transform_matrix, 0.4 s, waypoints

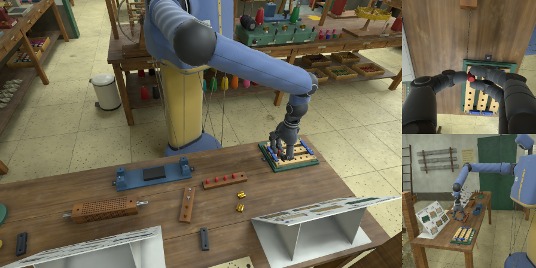R 778 -85 116, 1 0 -100, -92 38 0, 3, tips 0 -14 159, 15 11 160, -15 13 160. Base. Camera 1099 -800 880, -57 45 -68, 60 80 2
matrix: -0.383 -0.924 0.005 0.778 -0.924 0.383 0.001 -0.085 -0.002 -0.005 -1.000 0.116; gripper: 0.003; thumb: 0.000 -0.014 0.159; index: 0.015 0.011 0.160; middle: -0.015 0.013 0.160
base: 0.000 0.000 0.000

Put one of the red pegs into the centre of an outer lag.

matrix: -0.395 -0.919 0.013 0.808 -0.919 0.395 -0.002 0.007 -0.003 -0.013 -1.000 0.095; gripper: 0.000; thumb: 0.000 -0.012 0.157; index: 0.015 0.010 0.159; middle: -0.015 0.010 0.159
